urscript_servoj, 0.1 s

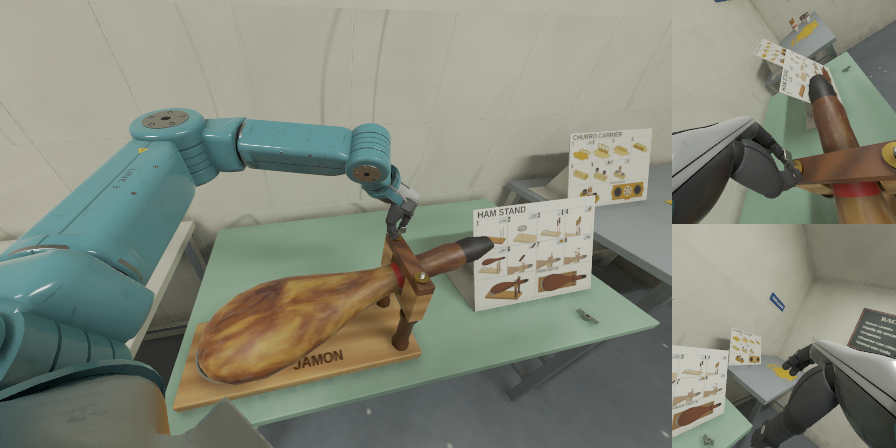R joints 39 19 18 123 18 -85 19, 566 -378 386, 63 11 -77, 74 -37 56, 90, tips 15 -6 124, 21 99 125, 4 99 125. L joints 111 44 -100 107 70 -64 56, 546 157 296, 0 1 -100, -97 25 0, 3, tips 20 -35 123, 15 -62 125, 7 -44 64. Torso joints 309. Base. Head 33 37. Camera 140 49 619, 66 44 -61, 55 -83 0
servoj([0.6870, 0.3275, 0.3061, 2.1477, 0.3116, -1.4835, 0.3235]) # right
rq_move(16) # right
set_thumb([0.015, -0.006, 0.124]) # right
set_index([0.021, 0.099, 0.125]) # right
set_middle([0.004, 0.099, 0.125]) # right
servoj([1.9428, 0.7617, -1.7430, 1.8759, 1.2148, -1.1219, 0.9690]) # left
rq_move(246) # left
set_thumb([0.020, -0.035, 0.123]) # left
set_index([0.015, -0.062, 0.125]) # left
set_middle([0.007, -0.044, 0.064]) # left
set_torso([0.309])
set_base([0.000, 0.000, 0.0000])
set_head([0.5846, 0.6496])

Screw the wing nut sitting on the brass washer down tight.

servoj([0.6851, 0.3284, 0.3100, 2.1486, 0.3146, -1.4830, 0.3222]) # right
set_index([0.022, 0.099, 0.125]) # right
servoj([1.9066, 0.8053, -1.7038, 1.8244, 1.3821, -0.9913, 0.5746]) # left
rq_move(255) # left
set_thumb([0.014, -0.040, 0.121]) # left
set_index([0.017, -0.050, 0.122]) # left
set_middle([0.007, -0.045, 0.063]) # left
set_base([0.000, 0.000, -0.0002])
